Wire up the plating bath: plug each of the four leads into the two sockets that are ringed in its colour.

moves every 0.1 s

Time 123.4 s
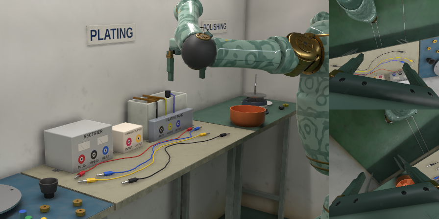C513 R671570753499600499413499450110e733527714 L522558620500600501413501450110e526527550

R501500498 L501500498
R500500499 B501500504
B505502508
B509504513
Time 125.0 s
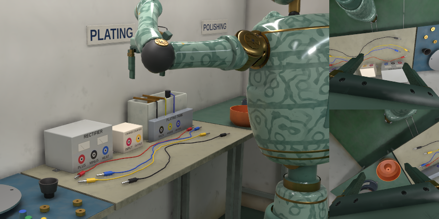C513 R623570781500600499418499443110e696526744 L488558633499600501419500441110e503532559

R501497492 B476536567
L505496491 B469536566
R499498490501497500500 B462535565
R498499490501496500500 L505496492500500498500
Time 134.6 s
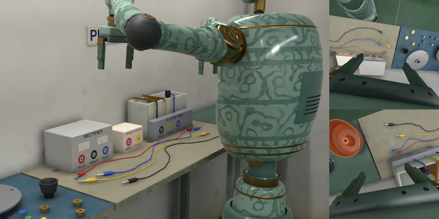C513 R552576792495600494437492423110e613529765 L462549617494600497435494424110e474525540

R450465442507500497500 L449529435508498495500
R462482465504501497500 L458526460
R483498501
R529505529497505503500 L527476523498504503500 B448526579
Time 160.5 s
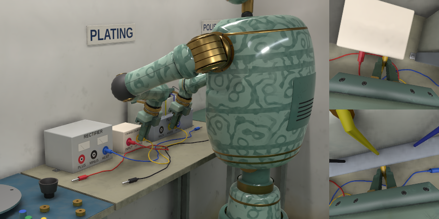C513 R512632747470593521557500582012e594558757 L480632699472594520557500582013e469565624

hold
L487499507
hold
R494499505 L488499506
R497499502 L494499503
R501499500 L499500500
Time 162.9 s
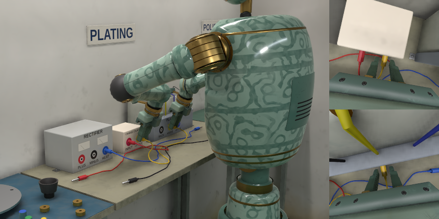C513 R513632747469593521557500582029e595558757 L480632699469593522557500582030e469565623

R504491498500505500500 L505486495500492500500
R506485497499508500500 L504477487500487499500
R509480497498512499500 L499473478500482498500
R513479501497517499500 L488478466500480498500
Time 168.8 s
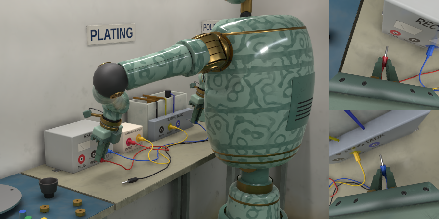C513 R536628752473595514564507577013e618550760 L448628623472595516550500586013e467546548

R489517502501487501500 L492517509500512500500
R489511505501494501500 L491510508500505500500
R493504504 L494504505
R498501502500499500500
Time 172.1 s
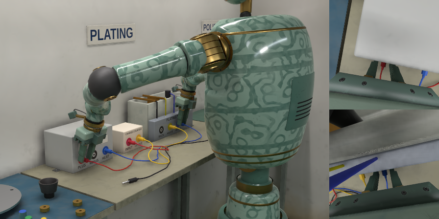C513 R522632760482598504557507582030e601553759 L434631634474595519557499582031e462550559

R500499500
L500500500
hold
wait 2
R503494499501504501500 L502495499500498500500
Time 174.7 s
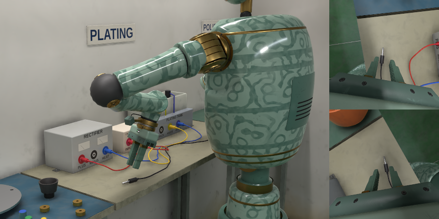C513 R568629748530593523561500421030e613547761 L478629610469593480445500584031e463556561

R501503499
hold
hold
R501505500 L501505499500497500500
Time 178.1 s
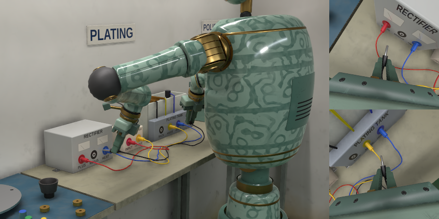C513 R528622730483593533589500546012e589551758 L460623632464593511532501595013e462551560

R469512486500469500500 L487517517501522500500
R472517491499472500500 L487517514500517500500
R476520496499476501500 L488516511500511500500
R481517502500485501500 L490512509500506500500
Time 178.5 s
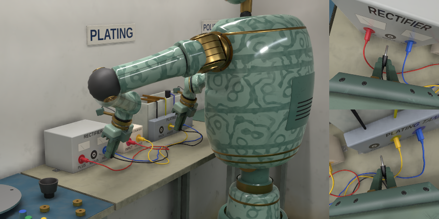C513 R516629725471593523562500578012e585555756 L454630639469593521555500584013e462552562

R485511506500493501500 L491507506500503500500
R492505505 L495503503
R498502502500499500500 L499500501
R501500500
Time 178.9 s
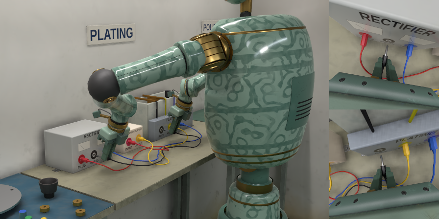C513 R511632727469593521557500582012e584556755 L452632641469593521557500582013e461553563

hold
R500499500 L499500500
R497499503 L496499503
R493498505 L493498505
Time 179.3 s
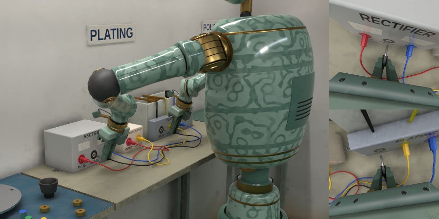C513 R511632727469593521557500582012e584556755 L451632641469593521557500582013e461553564

R492498506 L493498506
R492499506 L493499505
R492499505 L492499506
R492499506 L490499507
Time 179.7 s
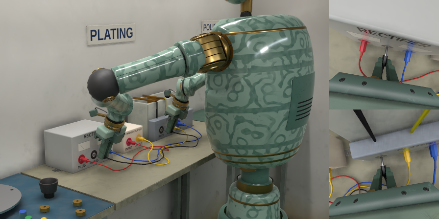C513 R508632730470593521557500582012e582556754 L448631643469593521557500582013e460553566

R490499507 L490500507
R490499508 L490500507
R489499509 L489500508
R488499509 L487500509
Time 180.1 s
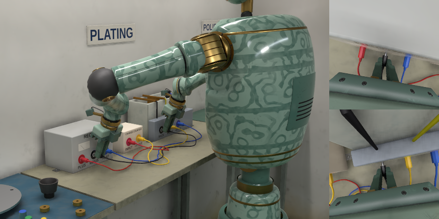C513 R505632732470593520557500582012e580555754 L445631645470593521557500582013e460553568

R485500511 L484500511
R484500512 L484500511
L487499509
hold
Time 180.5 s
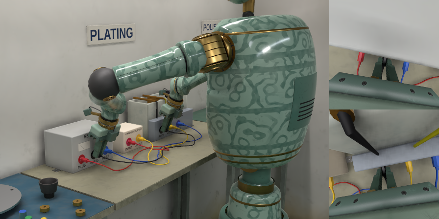C513 R503632733471593520557500582012e579556753 L443631646471593520557500582013e459553570

hold
R496499503 L494499504
R501499499 L500500499
R502499498 L502500499
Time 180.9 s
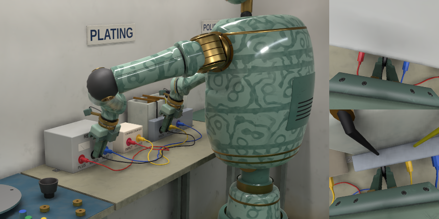C513 R503632733470593521557500582012e580555754 L443632646470593521557500582013e459553569

R502499499 L501499499
hold
hold
R502499499500501500518 L501499499500500500518
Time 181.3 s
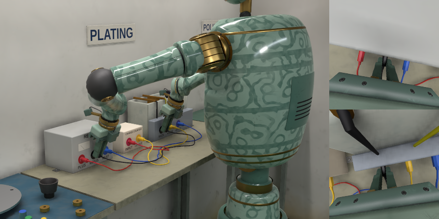C513 R503632733469593521557500582012e580556754 L443632646469593521557500582013e459553568

hold
R502499499500500500500
hold
R501496499 L502497499
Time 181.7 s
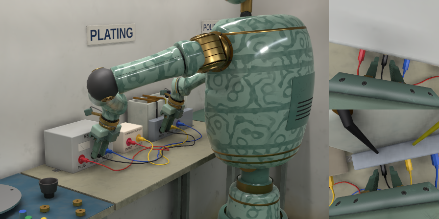C513 R503632733469593521557500582030e580556754 L444631646469593521557500582031e460553568

R503490497 L504491498
R508482494500500500503 L508482495501500500503
R513473491501500501500 L512473491501500501500
R519468487501500502513 L518468487501499502511
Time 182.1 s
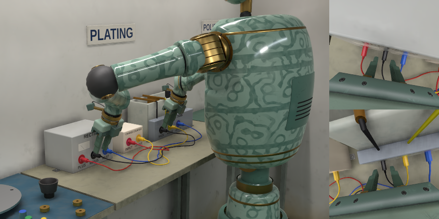C513 R506625731469593522557500582033e582552756 L447624644469592522557500582034e460550564

R524467483502500503500 L524467483502499503500
R526469482503500504511 L526469481503500504511
R526472482503500504500 L526472481503500504500
R522477484502501504504 L522477485502500504505
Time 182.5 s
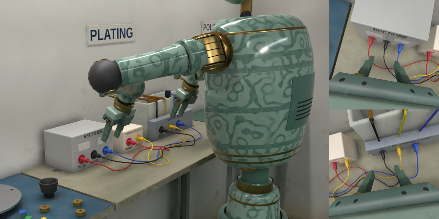C513 R517611723464590525557500582056e588546759 L457611636464590526557499582055e463545554

R516484489502501502500 L516484490501500503500
R509491494501500501500 L509491494
R504497497
L501499499500500500500
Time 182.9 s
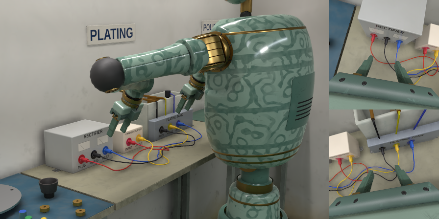C513 R521607720461588526557501582060e590545759 L462606633462588527557500582060e465543551

L500500500
hold
hold
hold
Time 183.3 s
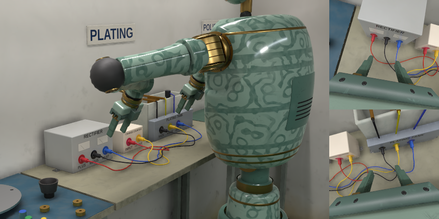C513 R522607720461588526557500582060e590545759 L462606633462588527557500582060e465543551

hold
hold
hold
hold
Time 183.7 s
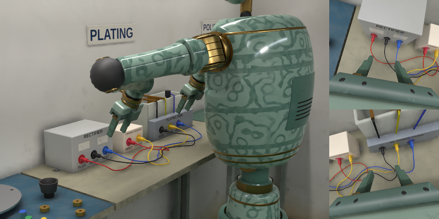C513 R522607720461588526557500582060e590545759 L462606633462588527557500582060e465543551

done
